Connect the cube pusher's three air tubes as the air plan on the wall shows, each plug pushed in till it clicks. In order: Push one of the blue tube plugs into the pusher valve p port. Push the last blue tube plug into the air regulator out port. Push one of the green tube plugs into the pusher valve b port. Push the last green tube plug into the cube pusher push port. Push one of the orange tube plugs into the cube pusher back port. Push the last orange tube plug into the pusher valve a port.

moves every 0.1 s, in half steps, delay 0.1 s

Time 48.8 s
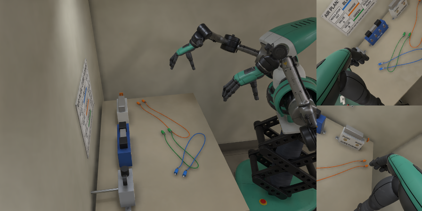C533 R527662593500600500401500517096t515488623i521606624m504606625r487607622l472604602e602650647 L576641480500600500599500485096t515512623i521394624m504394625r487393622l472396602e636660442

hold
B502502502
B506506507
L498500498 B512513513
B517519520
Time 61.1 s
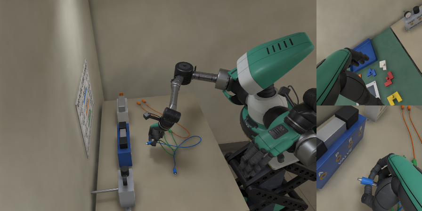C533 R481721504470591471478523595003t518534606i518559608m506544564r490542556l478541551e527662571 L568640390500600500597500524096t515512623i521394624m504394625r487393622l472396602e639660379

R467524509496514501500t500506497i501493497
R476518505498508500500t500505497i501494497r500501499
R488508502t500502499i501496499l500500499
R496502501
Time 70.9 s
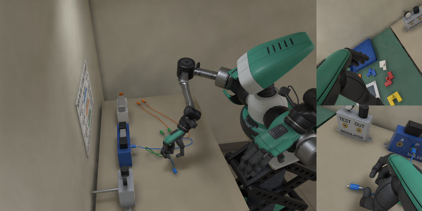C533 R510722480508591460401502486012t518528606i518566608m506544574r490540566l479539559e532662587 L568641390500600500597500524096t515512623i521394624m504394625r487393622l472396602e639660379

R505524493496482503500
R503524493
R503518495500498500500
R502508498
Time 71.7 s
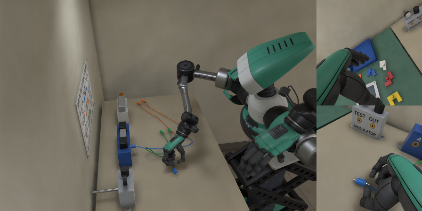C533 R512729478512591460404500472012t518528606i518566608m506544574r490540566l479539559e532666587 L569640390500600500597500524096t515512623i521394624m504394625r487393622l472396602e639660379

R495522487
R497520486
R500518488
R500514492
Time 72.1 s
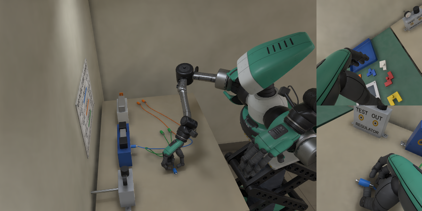C533 R511734475512591459404500472012t518528606i518566608m506544574r490540566l479539559e530668584 L568641390500600500597500524096t515512623i521394624m504394625r487393622l472396602e639660379

R501510496
R502510498
R500508500
R500506500
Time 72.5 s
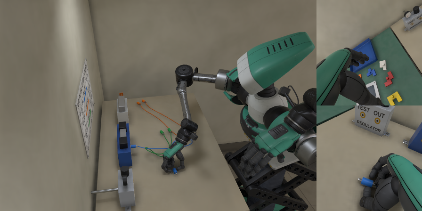C533 R511736474512591459404500472012t518528606i518566608m506544574r490540566l479539559e530670583 L569640390500600500597500524096t515512623i521394624m504394625r487393622l472396602e639660379

hold
hold
Rt500503500i500497500
Rt499505500i500495500
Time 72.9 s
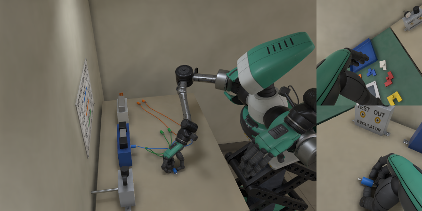C533 R511737474512591459404500472012t518528606i518566608m506544574r490540566l479539559e530670583 L569640390500600500597500524096t515512623i521394624m504394625r487393622l472396602e639660379

hold
Rt500503500i501495500
Ri501495500
Rt500502500i501495500
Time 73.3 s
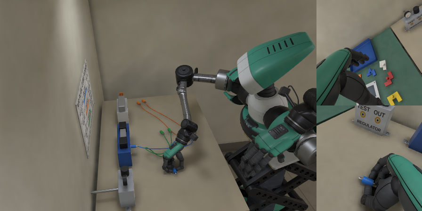C533 R511737474512591459404500472004t518532606i518560608m506544574r490540566l479539559e530670583 L569640390500600500597500524096t515512623i521394624m504394625r487393622l472396602e639660379

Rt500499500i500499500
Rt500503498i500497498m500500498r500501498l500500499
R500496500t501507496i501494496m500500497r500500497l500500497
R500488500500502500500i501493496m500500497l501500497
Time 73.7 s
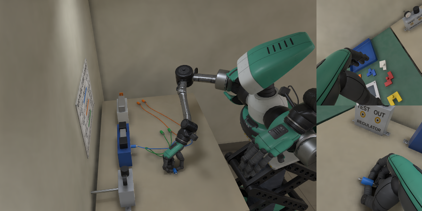C533 R511737474512591459404500472004t518532606i518559607m506544573r490540565l479539559e530670583 L569641390500600500597500524096t515512623i521394624m504394625r487393622l472396602e639660379

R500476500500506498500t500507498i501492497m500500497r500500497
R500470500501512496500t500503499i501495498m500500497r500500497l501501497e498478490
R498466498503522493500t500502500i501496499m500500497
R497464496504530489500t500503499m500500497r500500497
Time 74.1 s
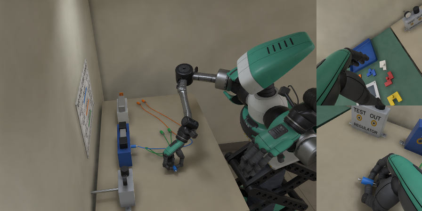C533 R511732474511591459402502479002t518534606i519557607m507544569r490540561l479540555e530668582 L569640390500600500597500524096t515512623i521394624m504394625r487393622l472396602e639660379

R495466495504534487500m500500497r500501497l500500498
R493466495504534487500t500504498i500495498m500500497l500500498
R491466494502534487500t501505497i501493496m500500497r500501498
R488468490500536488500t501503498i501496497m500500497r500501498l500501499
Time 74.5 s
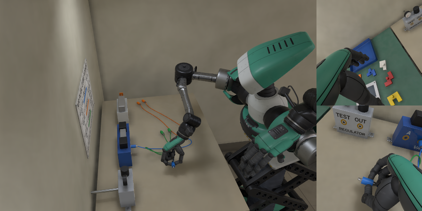C533 R509724473509590458401511504002t518534606i518559608m507544566r490541558l479540553e528664577 L568641390500600500597500524096t515512623i521394624m504394625r487393622l472396602e639660379

R483472487499536486500i501496498m500501498l500501499
R480478483499536486500r500501499
R478482482498536488500r500501499l500501499
R476486480496536489500i501494497
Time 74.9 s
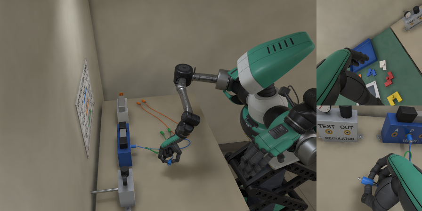C533 R505719470506589455407521530003t518534606i519559608m507545563r490542557l478541552e527662569 L568640390500600500597500524096t515512623i521394624m504394625r487393622l472396602e639660379

R475490478496536489500i501495498
R475494478494534489500
R475496478494534489500
R475498478492536489500t500504498i500494497r499501500
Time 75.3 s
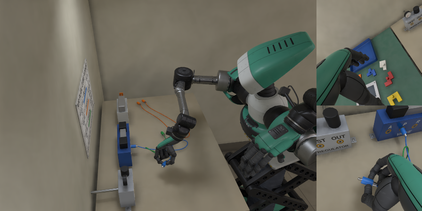C533 R500717465502587451420531551003t518534606i519559608m507545563r490542556l478542551e526662561 L568640390500600500597500524096t515512623i521394624m504394625r487393622l472396602e639660379

R475500476490536492500t500503499i500495497
R473502479490536492500t500504498i501494497
R474504481490536492500t500505498i501493497
R474506481490536492500t501506497i502492496
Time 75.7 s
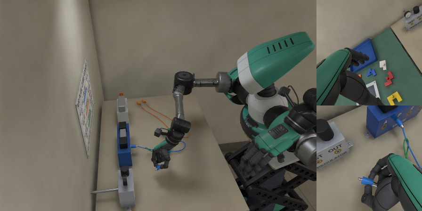C533 R494717460494584446439540568003t518534606i518559608m507545563r490543556l478542551e526664553 L569640390500600500597500524096t515512623i521394624m504394625r487393622l472396602e639660379

R476508480489536494500t501507497
R476508480489536496500t501508496i502491495
R474512483487536496500t501507497i501492496
R475514485487536496500t501505497i501493496r500500499
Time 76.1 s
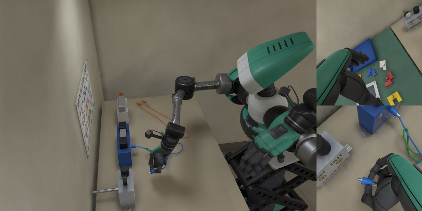C533 R488719456483580443461548578003t518534606i519558608m507545563r490543556l478542551e527667545 L568640390500600500597500524096t515512623i521394624m504394625r487393622l472396602e639660379

R477516486487534496500t501504498i501494497
R479516488487532498500t500502499i500496498
R482516491490528500500
R484512493492522500500r500500501
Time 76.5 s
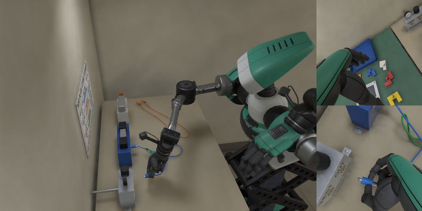C533 R483723453470575441482556581003t518534606i519559608m507545563r490543556l478542551e528670539 L568640390500600500597500524096t515512623i521394624m504394625r487393622l472396602e639660379

R487512494494514499500
R487512496
R491508498
R498502498500502502500
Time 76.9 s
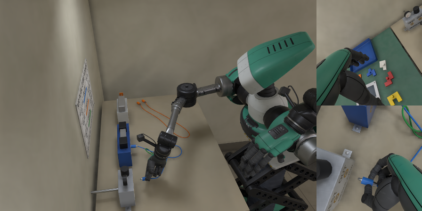C533 R480725451466573441489559580003t518534606i518559608m507545563r490543557l478542551e529672537 L568640390500600500597500524096t515512623i521394624m504394625r487393622l472396602e639660379

hold
R500498500500500500500
R500498502
hold
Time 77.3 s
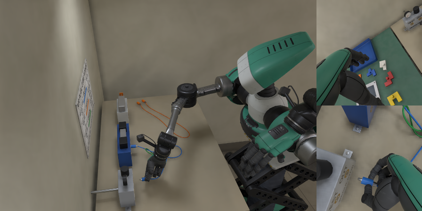C533 R480725451465573442489559580003t518534606i518559608m507545563r490543557l478542551e529672536 L569640390500600500597500524096t515512623i521394624m504394625r487393622l472396602e639660379

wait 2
R500500500
R498500500
R487498498501502496500
R479498498501502494500
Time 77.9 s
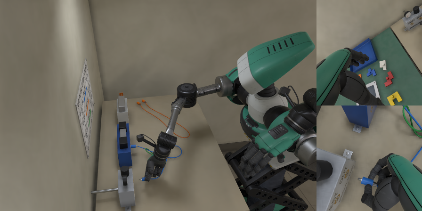C533 R479726451465573442490559580003t518534606i518559608m507545563r490543557l478542551e529672536 L569640390500600500597500524096t515512623i521394624m504394625r487393622l472396602e639660379

R477498498501500494500
R482500500499500496500
R485498499
R487498498
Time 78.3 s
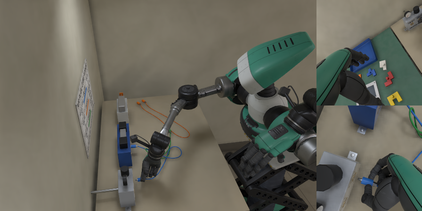C533 R475726451468575442493559580003t518534606i518559608m507545563r490543557l478542551e530672532 L568641390500600500597500524096t515512623i521394624m504394625r487393622l472396602e639660379

R489498498
R492500500
R492500500
R494498499
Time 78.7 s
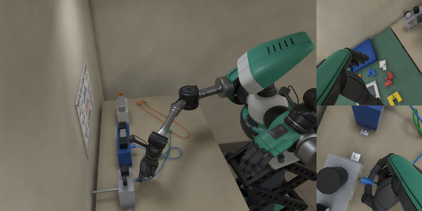C533 R473726451468575442493559580003t518534606i518559608m507545563r490543557l478542551e531672531 L569640390500600500597500524096t515512623i521394624m504394625r487393622l472396602e639660379

Rt501503499i501495497
Rt501504498i501494496
Rt501505498i501493496r500500499
Rt501506497i502492496
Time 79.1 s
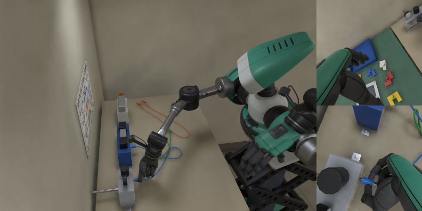C533 R472725450468575442493559580003t518534606i518558607m507545563r490543557l478542551e531672530 L569640390500600500597500524096t515512623i521394624m504394625r487393622l472396602e639660379

Rt501509496i502490495
Rt502515492i503485491m500500501r500500501l500500501
R496500501t502518490i503482489
R494500501t503519490m500500499r500501500
